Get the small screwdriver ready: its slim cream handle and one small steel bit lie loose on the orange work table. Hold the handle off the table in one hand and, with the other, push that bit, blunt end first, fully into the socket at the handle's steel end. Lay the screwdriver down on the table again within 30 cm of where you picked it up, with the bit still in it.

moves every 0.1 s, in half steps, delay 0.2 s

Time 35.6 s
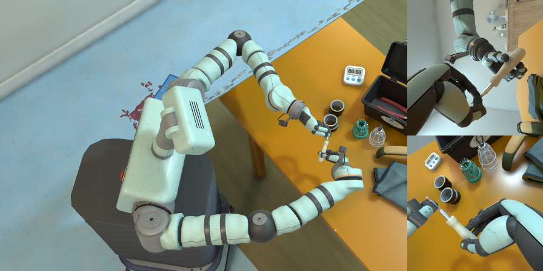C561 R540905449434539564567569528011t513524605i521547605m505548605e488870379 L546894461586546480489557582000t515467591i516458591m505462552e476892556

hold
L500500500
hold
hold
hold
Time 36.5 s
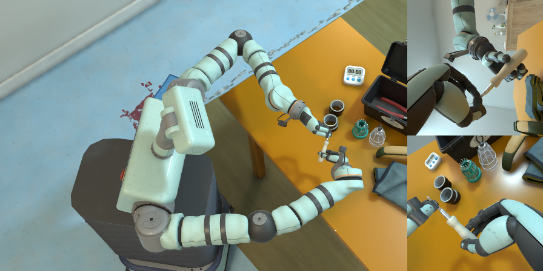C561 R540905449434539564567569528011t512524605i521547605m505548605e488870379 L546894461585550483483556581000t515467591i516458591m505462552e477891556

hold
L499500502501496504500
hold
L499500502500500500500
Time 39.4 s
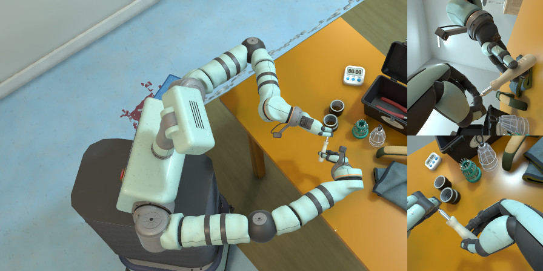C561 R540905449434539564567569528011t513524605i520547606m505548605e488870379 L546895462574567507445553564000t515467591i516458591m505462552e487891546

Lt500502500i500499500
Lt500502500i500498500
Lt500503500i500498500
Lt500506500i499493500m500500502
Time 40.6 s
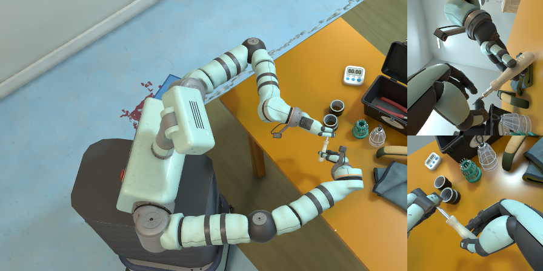C561 R540905449434539564567569528011t513524605i520547606m505548605e488870379 L546895462574566510445552565006t515474591i515447592m505464561e487891546

hold
hold
L503504505494498500500
Rt501515495i498492497 L504508506489498503500t500498500i500503500
L504506506493498502500t500496500i501505500
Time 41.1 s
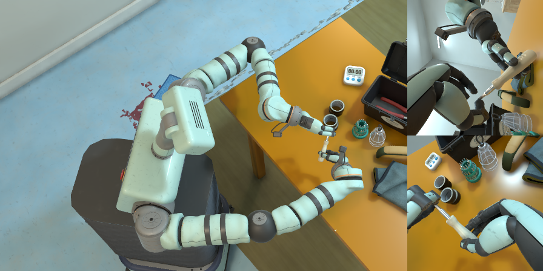C561 R540905449434539564567569528011t513524605i520547606m505548605e488870379 L546894462574566509445552565006t515474591i515447592m505463562e487891546

Lt500496500i501505500
Lt500497500i501505500
L499500502t500497500i500505500
Lt500497500i500505500
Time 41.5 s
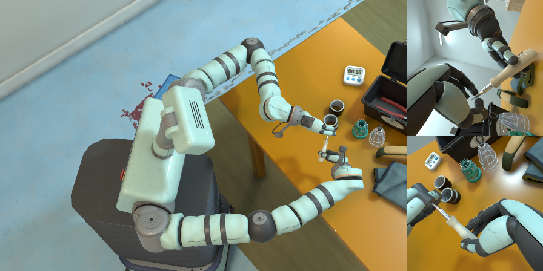C561 R540905449434539564567569528011t513524605i520547606m505548605e488870379 L547896463573567507443555561000t515470591i516452592m505463562e486892547

Lt500496500i500504499
Lt500498498i501504498
Lt501491494i502509493m500500498
Lt502486490i503514489m500500497
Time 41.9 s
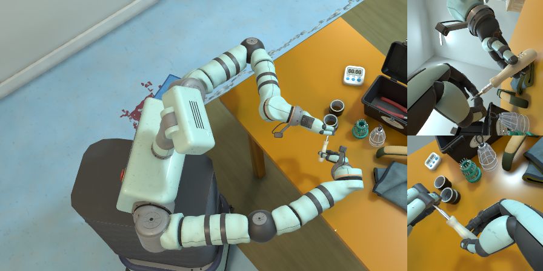C561 R540905449434539564567569528011t513524604i520547606m505548605e488870379 L547896463573567507443555561000t515468591i516456593m505463562e486892547

Lt502486490i503513489
Lt502488493i502511493m500500497
Lt501493496i501507496
Lt501493497i501506497m500500497
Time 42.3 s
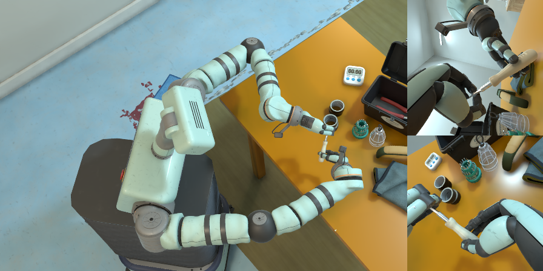C561 R540905449434539564567568528011t512524604i520546606m505548605e488870379 L547896463573567507443555561000t515466590i516459590m505463559e486892547

Li501507496
Lm500500497
Lt501492496
L499498502m500500498
Lt500496497i500503497m500500501
Lt500502499i499495500m500500505
Lt500507501i499490501m500500508
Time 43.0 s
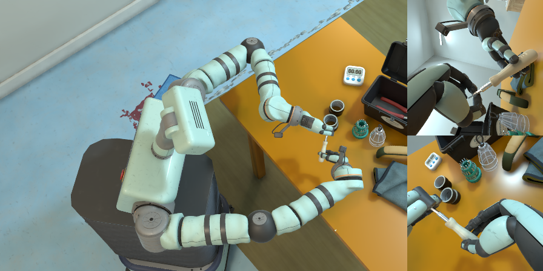C561 R540905449434539564567568528011t512524604i520546606m505548605e488870379 L547896463573567507443555561000t515466590i517459591m505463554e486892547

Lt500507501i499490501
Li499493501m500501503
Lm500500501
hold
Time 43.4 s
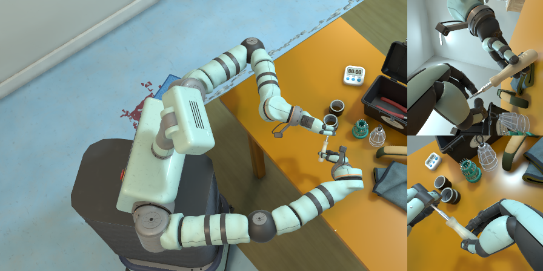C561 R540905449434539564567569528011t512524604i520546606m505548605e488870379 L546895463573567507443555561003t515472590i515449592m505463562e486892547

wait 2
L496496499503500499500
L491494495506498496500
hold
L497498501
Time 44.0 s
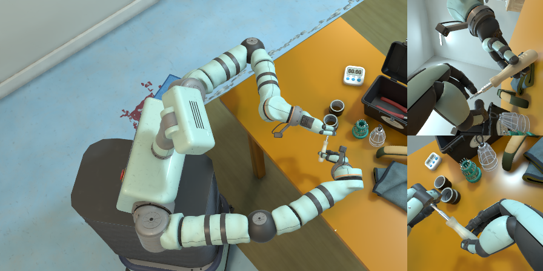C561 R540905449434539564567569528011t512524604i520546606m505548605e488870379 L546895462574567509444555562005t515473591i515447592m506463562e487892546

hold
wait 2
Lt500496500i500503500
Lt500494500i500505500
Li501505500
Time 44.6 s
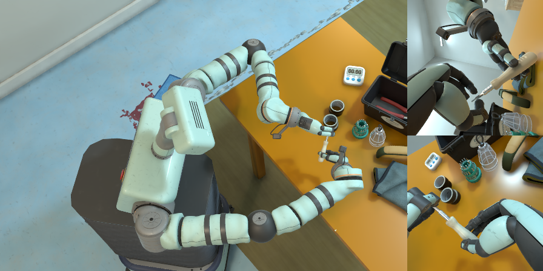C561 R540905449434539564567569528011t512524604i520546606m505548605e488870379 L545895462575566510444554562005t515473591i515448592m506463562e487892545

Li501505500
Lt500498500i501505500
Lt500497500i500505500
Lt500499498i500503498
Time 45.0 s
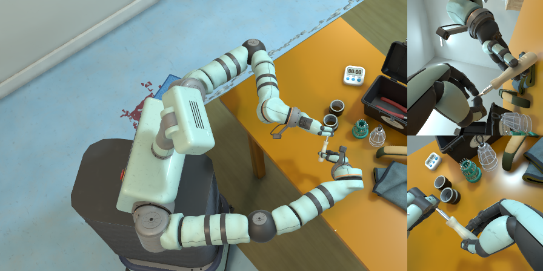C561 R540905449434539564567569528011t512524604i520546606m505548605e488870379 L545895462575566510444554562000t515468591i516453592m506463562e487892545

Lt501497497i501503497m500500498
Li501503497
Lt501494497i501506497m500500497
Lm500500497
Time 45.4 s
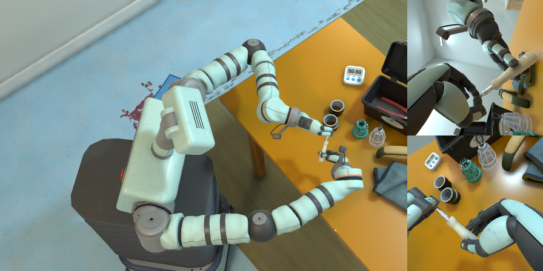C561 R540905449434539564567569528011t512524604i520547606m505548605e488870379 L545895462575566510444554562000t515468590i516455591m506463561e487892545

Lt501493497i501507497
Lt501492496m500500497
Rt503519494i498491496m499491495 Li502507496
Rt505531487i497485493m499485492 L501498503t501491495i502508495m500500497
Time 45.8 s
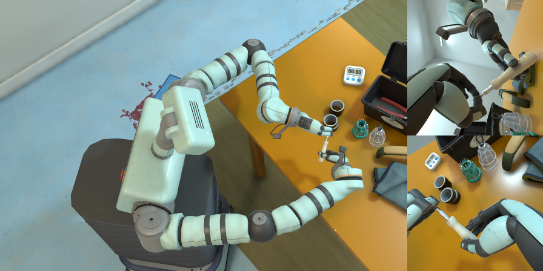C561 R540905449434539564567569528011t512524604i520547606m505548605e488870379 L545895462575566510444554562000t515468590i516456592m506463558e487892546

Rt506539479i496481490m498481488 L499498502497502501500t501490495
Ri495481490m500481488 L498500499496508499500i499509494m500500498
Rt506540478m501481488 L500502500497512497500t502489494m500499498
L500502500498498506500
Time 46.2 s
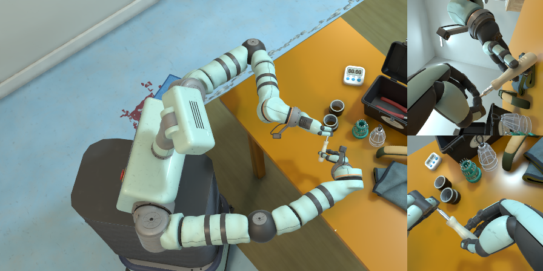C561 R540905449434539564567569528009t513525604i520546605m505547605e488870379 L545895462575566507446555563000t514467590i516456592m506463555e487892546

L500502500499486515500e526498473
L499504497498500506500t503488493i502511493m500500499
L499504497496514492500t503487492i502512492
L498504499498504499500
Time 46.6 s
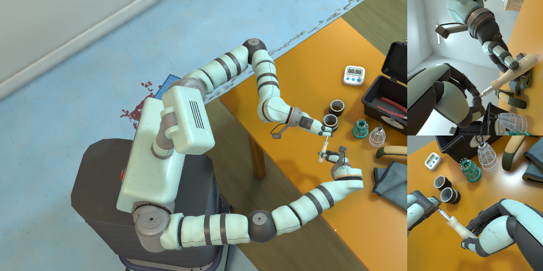C561 R540906449434539564567569528009t512525604i519546605m505547605e488870379 L545895461572569508442553561000t514467590i516456592m506462553e488892545

L496504499500488513500t503486491i502513491m500500501
L497504495499498504500
L497504495497514489500t504485490i503513490
L498502499498508493500i502513490m500500501
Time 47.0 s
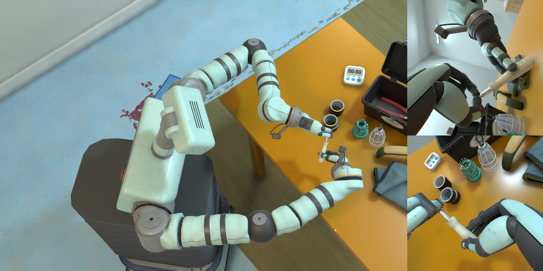C561 R540906449434539564567569528009t512525604i519546605m505547605e488870379 L545896461571570507441553561000t514467590i516456592m506463553e488892545

L497500501501496504500t504484489i503514490
Lt504483489
L500502500501498503500
Lt504482487i503515488
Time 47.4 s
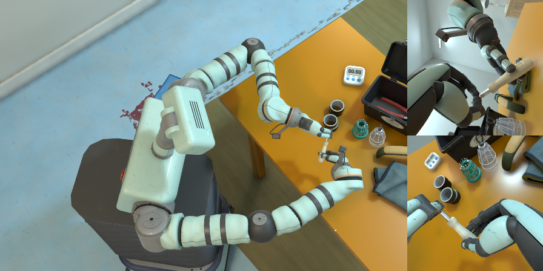C561 R540906448434539564567569528009t512525604i519546605m505547605e488870379 L545896460572569504444555563000t514467591i516457592m506463554e487892546

hold
Lt505481486i504516487
L499500502
L499498502t504484490i503513491m500500499
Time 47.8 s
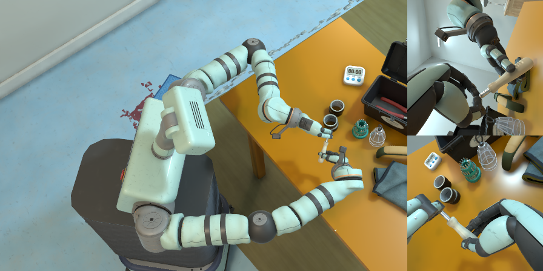C561 R540906449434539564567569528009t512525604i519546605m505547605e488870379 L545896460572569505444554563000t514467591i516457592m506462554e487892546

Lt501494497i501505497m500500499
Lt500501500i501500500m500500501
L501500503t500502500i500499500m500500501
Lt500503500i500498500
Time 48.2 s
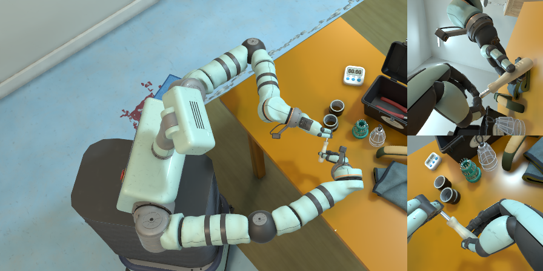C561 R540905449434539564567569528009t512525604i519546605m505547605e488870379 L545896461572569505444554563000t514467591i516456592m506462554e487892546

Lt500503500i499497500
L499500502t500505500i499492500m500500501
Li499491500m500501504
Lt501503500i500494500m500501505
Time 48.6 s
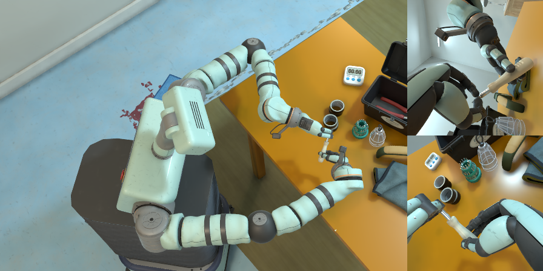C561 R540905449434539564567569528009t513525604i519546605m505547605e488870379 L545896461572569505444554563001t514471591i516453592m506463555e487892546

Li500498500m500500505
Li500501500m500500504
hold
Rt505539479m499482489
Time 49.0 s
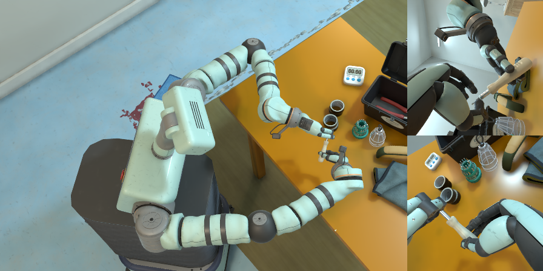C561 R540905449434539564567569528009t513525604i519546605m505547605e488870379 L545896461572569505444554563006t514474591i515447592m506463560e487892546

hold
hold
Rt504533484i497484492m499485491 L503494509t500501500i499498500
Rt503528488i498487494m499487493 L506488515
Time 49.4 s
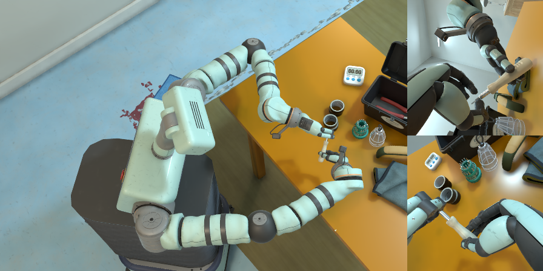C561 R540905449434539564567569528009t513525604i519546605m505547605e488870379 L545896461572569505444554563006t515474591i515448592m506463562e487892546

Rt502525490i498489495m499489494 L506484519
Rt501522492i497490496m499490495 L506484519
Rt501520493i497491496m498491495 L504490514
Rt502519494i497491497
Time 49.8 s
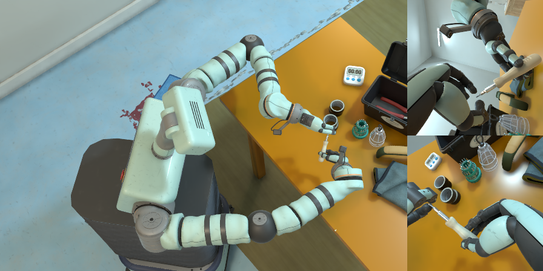C561 R540905449434539564567569528010t512525604i521546605m505548605e488870379 L546893464572569505444554563008t515475591i515446592m506463562e486888549

Rt502518495i498492497
Rt502517495m500491496
Ri498493497 L499498504t500503500i500498500
Rt502517495m500492497 L492488506t499508500i499493500
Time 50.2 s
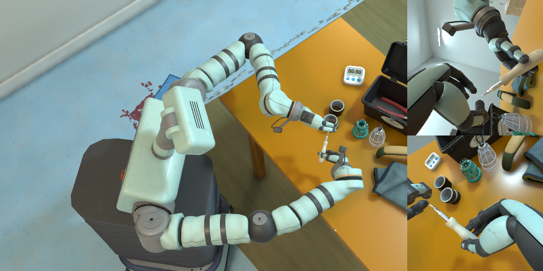C561 R540905449434539564567569528010t512524605i520546606m504548605e488870379 L546893464572569505444554563008t515475591i514446592m506463562e485888549

L485476512499500502500t499510500i499491499
R499502502496500494500t502516495 L484462530500500506500
R499504502491500489500 L483452551498500512500t500503500
R499506504482500484500 L486450567499500516500t500501500i500499500
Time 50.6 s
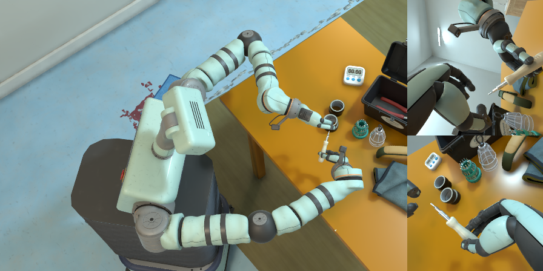C561 R540906449434539564567568528011t512524605i520547605m505548605e488870379 L544889466571570505443553563019t514483591i514439592m506463562e485886550

R499510504478500478500 L493456571498500518500
R499510504477502475500 L497468558499500516500
R497510503477502475500 L499478540499500510500
R499510502477500475500 L499490521
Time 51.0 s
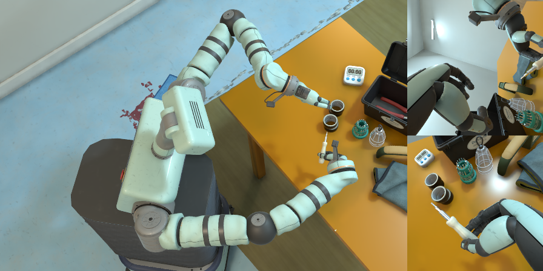C561 R540908449441557557577561519011t512524605i520547606m505548605e488866377 L541879480562578504437547562022t514484591i514437591m506463562e473869560

R499512504477500475500
R499512504477500475500
R499512504475500475500 L501500503
R499512504474502477500e491458516
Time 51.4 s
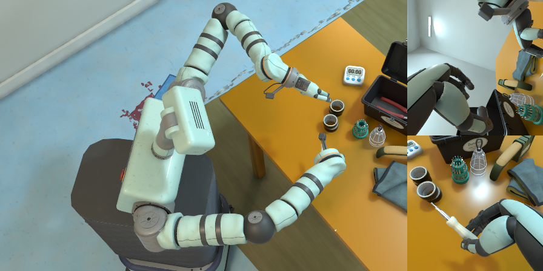C561 R540912449456578544589546508011t512524605i520547606m505548605e487857376 L541877483560580503436545562022t514484591i514437591m506463562e467862562

R498512506476502477500
R496510505477500475500
R496512505477500475500
R498512506477500475500
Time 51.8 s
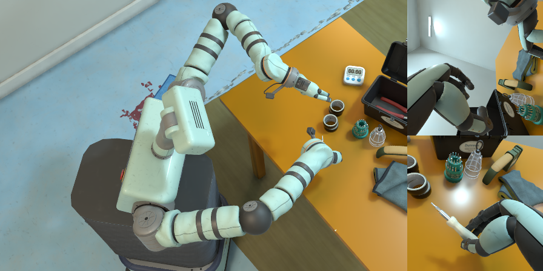C561 R540914449470590531595532501011t512524605i520547606m505548605e485851379 L541877483560580504436545562022t514484591i514437591m506463562e467862562

R498512506474500477500
R496510505474502477500
R496512505477502475500
R499518504480500478500
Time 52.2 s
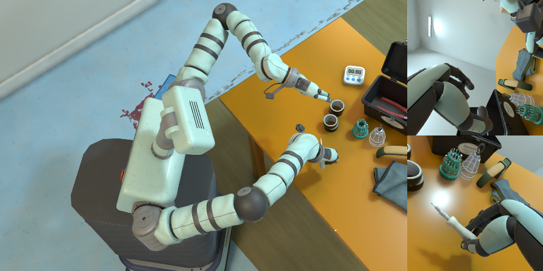C561 R540917449488598513599513497011t512524605i520547606m505548605e483844386 L541877483560580504436545562022t514484591i514437591m506463562e467862562

R499526504483500482500
R499538502489500488500
R501546503495500496500
R501538503e512530496
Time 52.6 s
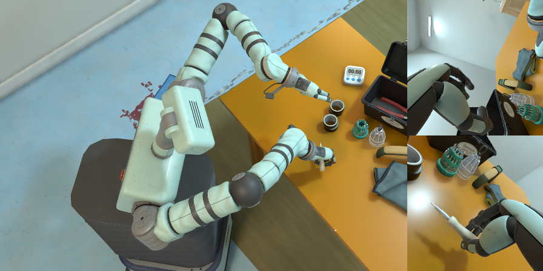C561 R539924449504600499600496496011t512524605i520547606m505548605e481842397 L541877483560580504436545562022t514484591i514437591m506463562e467862562

R502524501e511524487
hold
hold
hold
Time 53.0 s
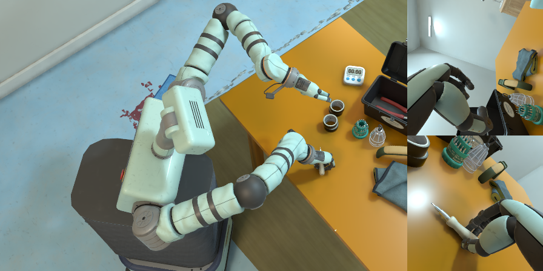C561 R540929449504600498600496495011t512524605i520547606m505548605e483847396 L541877483560580504436545562022t514484591i514437591m506463562e467862562

R501500503
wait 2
Rt500508498i500496499m500496498
Rt500501500i500499500m500499500
Rt500499500i500501500m500501500
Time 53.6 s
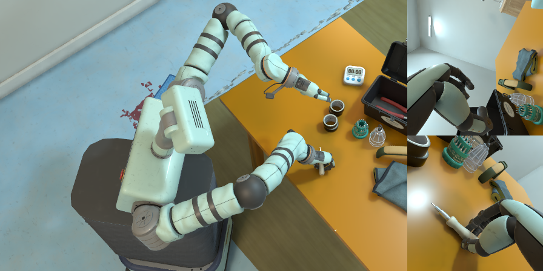C561 R539929449504600498600496495011t512524605i520547606m505548605e483848396 L541877483560580504436545562022t514484591i514437591m506463562e467862562

Rt500499500i499502500m500502500
Rt500498500i500503500m500502500
Rt500498500i500503500m500503500
Rt500497500i500503500m500503500
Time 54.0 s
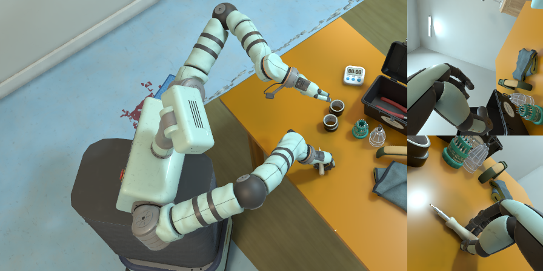C561 R539929449504600498600496495015t512522605i520549606m505550606e483847396 L541877483560580504436545562022t514484591i514437591m506463562e467862562

Rt501500500i500505500m500504500
Rt501502500
hold
R501492503t500499500i500505500m501505500
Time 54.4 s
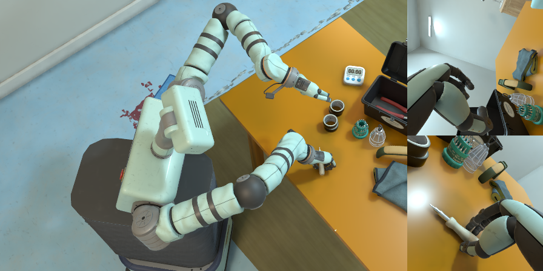C561 R539929449504600498600496495020t512520605i520553606m505554606e483847396 L541877483560580504436545562022t514484591i514437591m506463562e467862562

R501480503t500496499i500506499m501506499
R498464499501500498500
R491446495502500494500i500503500
R484442492506500487500t500499500m500501500
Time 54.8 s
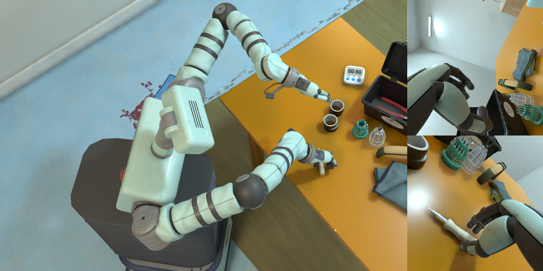C561 R540927449504600498600496495025t512521605i520558606m505558606e482846396 L541877483560580504436545562022t514484591i514437591m506463562e467862562

R478452491509500478500
R472462489511500472500
R470462488513500473500
R470462488513500475500
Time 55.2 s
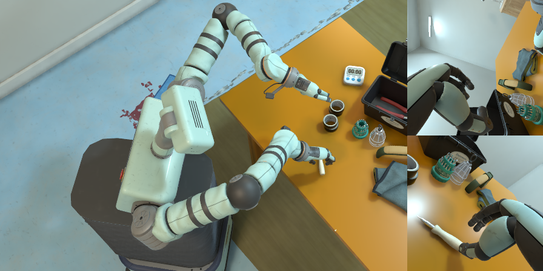C561 R536916447514599503599486495030t512518604i520561606m506561605e479836392 L541877483560580503436545562022t514484591i514437591m506463562e467862562

R474466489510502476500
R479474493509502480500
R485480495507500485500
R491488497503500491500
